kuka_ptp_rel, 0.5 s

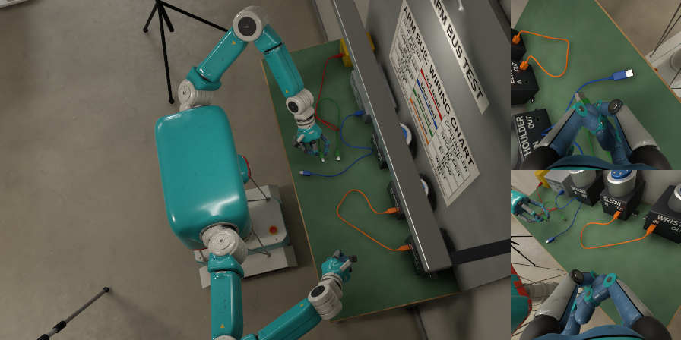R joints 104 122 -90 123 -41 54 -67, 385 -367 182, 43 61 -67, -2 -74 -68, 19, tips 0 9 110, -18 0 73, 0 41 123, 13 0 96. L joints 133 46 -123 118 -32 13 -126, 404 3 76, 9 -61 -79, -99 -11 -2, 8, tips 0 -7 112, -17 0 76, 0 -29 123, 12 0 97. Torso joints 329. Base. Camera 248 -586 1577, -4 37 -93, 97 -21 -12

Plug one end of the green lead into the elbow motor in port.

R: PTP_REL {A1 -0.05, A2 -0.02, A3 -0.06, A4 0.05, A5 -0.03, A6 -0.09, A7 -0.02}
R: GRIP(4.2)
R: SET_thumb({thumb_x 0.0, thumb_y -0.2, thumb_z -0.3})
L: PTP_REL {A1 -9.48, A2 -3.49, A3 13.40, A4 -13.85, A5 20.17, A6 19.80, A7 7.56}
L: GRIP(0.0)
L: SET_thumb({thumb_x 0.0, thumb_y 0.0, thumb_z 0.7})
